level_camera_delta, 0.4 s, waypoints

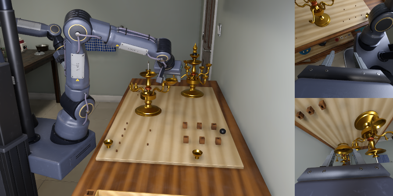R 111 349 1148, 24 70 67, -94 1 34, 56. L -362 359 1292, 47 82 -32, -56 0 -83, 60. Base. Camera 581, 0 36 93, 100 0 0

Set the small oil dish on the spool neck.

R390418592499472500490 L500500501 B500500500
